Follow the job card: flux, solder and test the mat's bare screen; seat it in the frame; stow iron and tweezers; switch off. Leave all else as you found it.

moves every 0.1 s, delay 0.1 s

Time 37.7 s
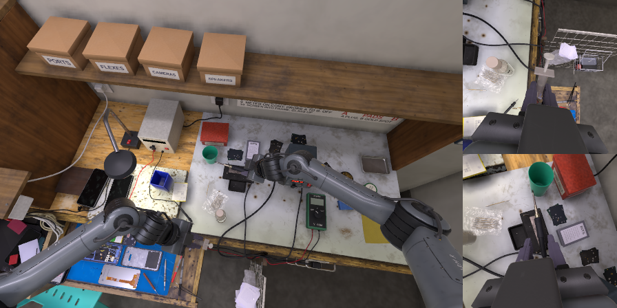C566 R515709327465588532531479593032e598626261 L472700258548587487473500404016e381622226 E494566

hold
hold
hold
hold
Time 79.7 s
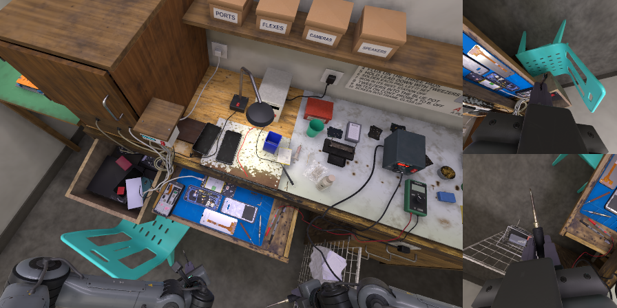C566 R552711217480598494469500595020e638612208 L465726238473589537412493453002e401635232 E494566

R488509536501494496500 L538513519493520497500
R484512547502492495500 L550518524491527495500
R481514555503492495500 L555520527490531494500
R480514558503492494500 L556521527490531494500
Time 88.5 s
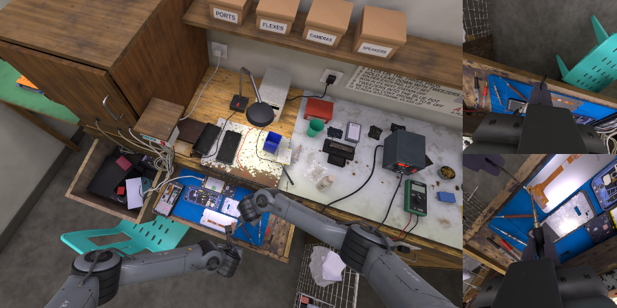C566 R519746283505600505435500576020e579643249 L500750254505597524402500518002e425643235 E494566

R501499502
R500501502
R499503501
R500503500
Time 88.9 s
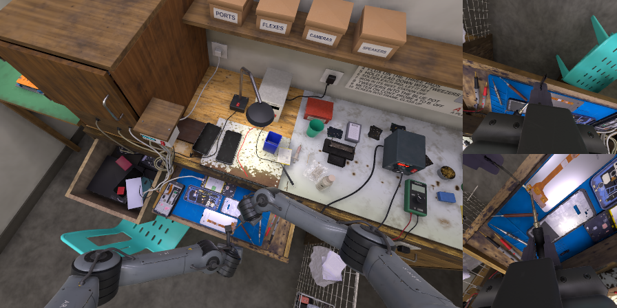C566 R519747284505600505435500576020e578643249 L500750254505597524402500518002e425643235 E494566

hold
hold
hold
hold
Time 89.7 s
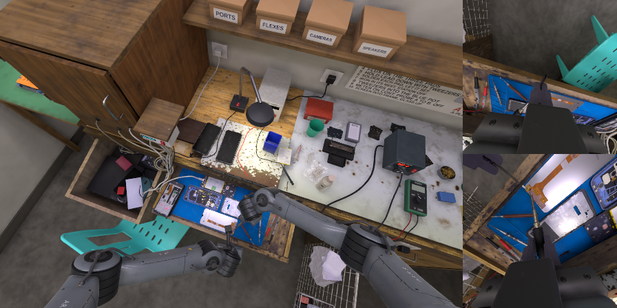C566 R519747284505600504435500576020e579643249 L500750254505597524402500518002e425643235 E494566

hold
hold
hold
hold
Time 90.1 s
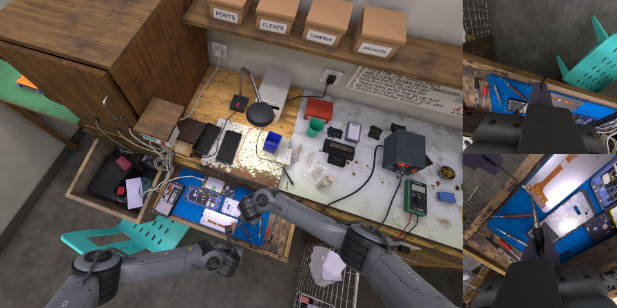C566 R519747284505600504435500576020e579643249 L500750254505597524402500518002e425643235 E494566

R500502500
R500501500
R501498500
R502495500
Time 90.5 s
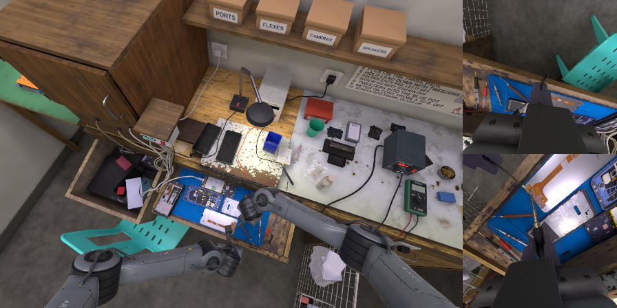C566 R519747284505600505435500576020e579643249 L500750254505597524402500518002e425643235 E494566

R503494501
R504494502
hold
hold
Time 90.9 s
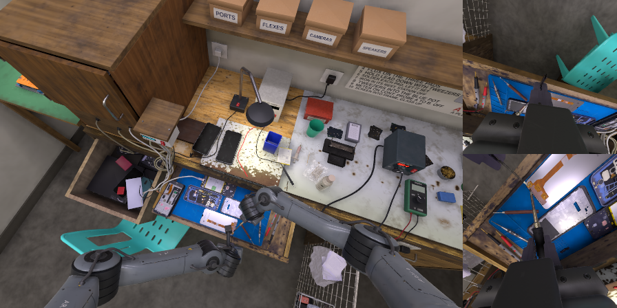C566 R521745285505600505435500576020e581643249 L500750254504597524402500518002e425643235 E494566

hold
hold
hold
R504491503
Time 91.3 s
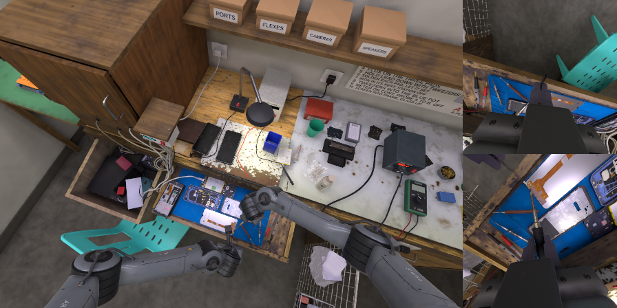C566 R521745284505600505435500576020e581643249 L500750254505597524402500518002e425643235 E494566

R508482507
R514474510
R517469508
R524468497499505502500
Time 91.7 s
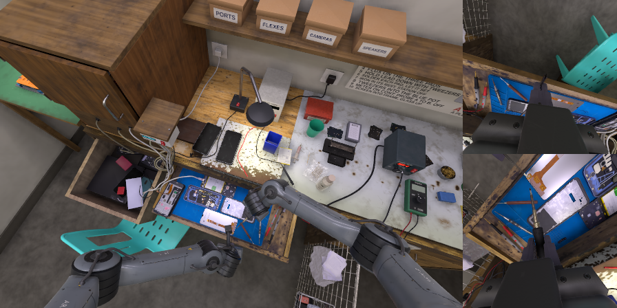C566 R526734288505600505435500576020e587641249 L500750254505597524402500518002e425643235 E494566

R530471482497511505500
R536475469497515506500
R538477462497518507500
R539478459496518507500
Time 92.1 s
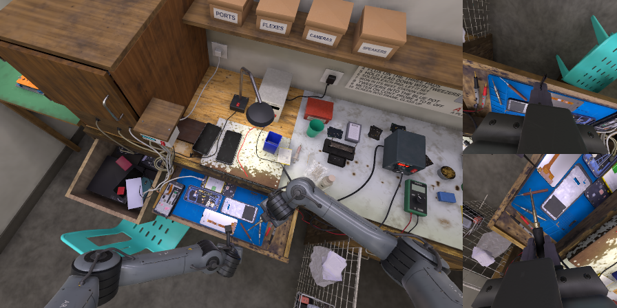C566 R541722276497600501452497588020e606638237 L500750254504597524402500518002e425643235 E494566

R539477459496518508500
R539477460497518508500
R539478460497518507500
R536479463497517507500
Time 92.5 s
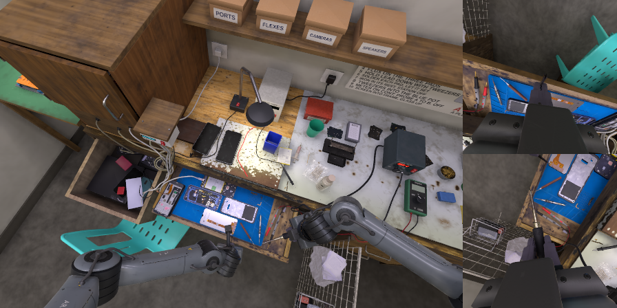C566 R559712258485599499479498598020e630623220 L500750254504597524402500518002e425643235 E494566

R532480467497515507500
R523485476498511505500
R514491486499506503500
R506496493499503502500
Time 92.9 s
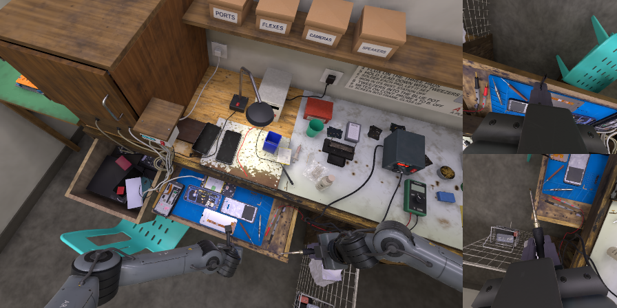C566 R569705247478597499496500600020e643603214 L500750254505597524402500518002e425643235 E494566

R502499498
hold
hold
hold
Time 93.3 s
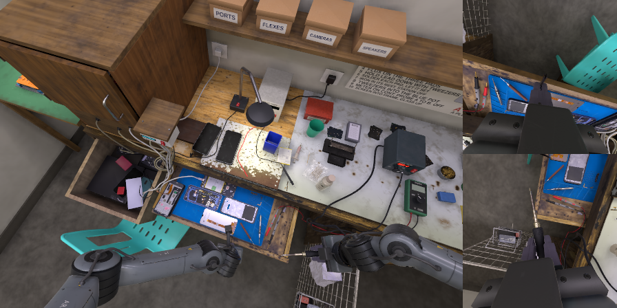C566 R570704247477597499497500600020e643601214 L500750254505597524402500518002e425643235 E494566

hold
hold
L500499500
L500493500
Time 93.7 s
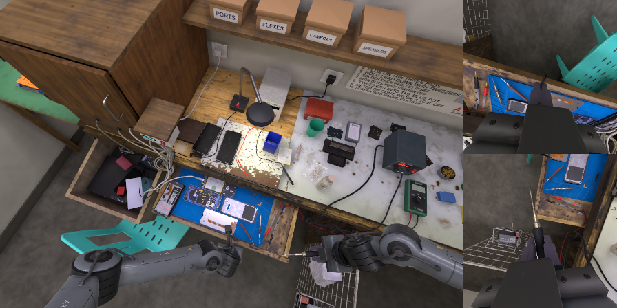C566 R570705247477597499497500600020e643601214 L500749254504597524402500518002e425643235 E494566

L499485500499499500500
L496479501497495500500
L493475500495489499500
L489467500491482498500
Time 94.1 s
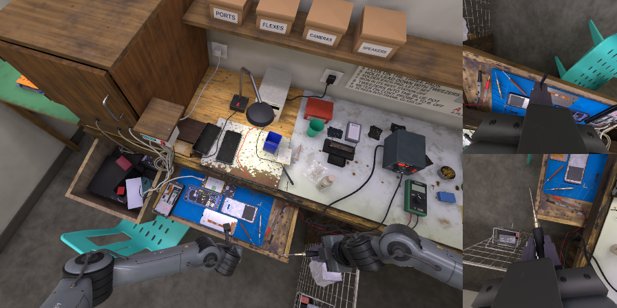C566 R570705247477597499497500600020e643601214 L498741254504598520400502510002e420643232 E494566

L485460501488476497500e490508475
L482458502488474498500e500507482
L483459503488475498500e510506490
L488465502489479498500e504494518
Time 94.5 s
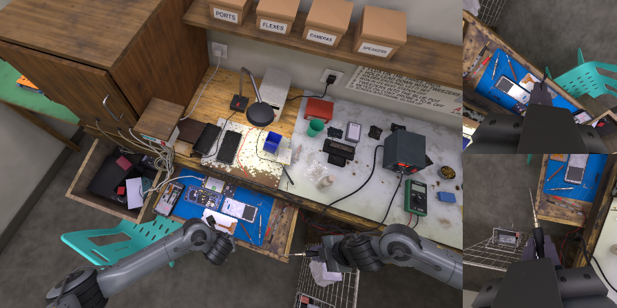C566 R570704247477597499497500600020e643601214 L491722255504600504404505472002e418646224 E494566

L491474501492484499500e492477546
L490480502493487500500e487471547
L491482500493489500500e488474536
L493482498493489499500e489477528
